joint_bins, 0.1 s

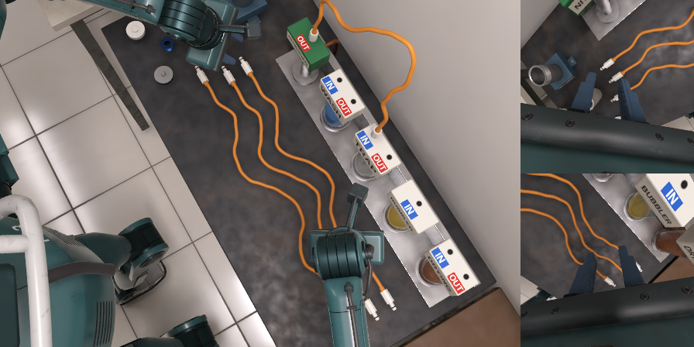R joints 81 39 -87 105 68 -77 9, 507 -128 172, 31 8 -95, 82 -53 22, 32. L joints 73 60 -78 110 65 -77 -1, 503 279 171, 36 1 -93, -73 -62 -29, 32. Torso joints 420. Base. Camera 320 -148 1140, 11 20 -97, 87 -50 0

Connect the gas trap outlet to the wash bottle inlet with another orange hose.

132 128 123 129 132 115 118 75 135 126 120 128 131 116 117 75 125 128 128 128
